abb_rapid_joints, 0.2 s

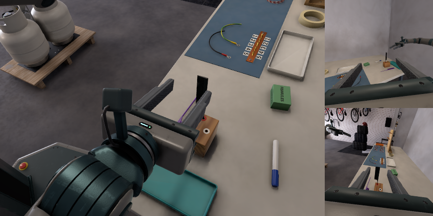R joints 58 94 -59 125 -77 19 -12, 579 -379 1070, 76 55 -35, 58 -81 0, 64. L joints 54 34 -19 76 121 -80 133, 708 184 1100, 9 -99 -7, -98 -10 17, 128. Torso joints 639. Camera 432 -621 1396, 22 56 -79, 89 -45 -7
T_ROB_R: MoveAbsJ [58.3,94.3,-58.9,125.4,-77.1,18.8,-12.3], vmax, fine, tool0;
T_ROB_R: g_MoveTo 63.7;
T_ROB_L: MoveAbsJ [54.0,33.7,-19.5,76.4,121.3,-79.6,132.5], vmax, fine, tool0;
T_ROB_L: g_MoveTo 128.0;
Set_torso [639.1];

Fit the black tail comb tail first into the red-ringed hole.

Stop;
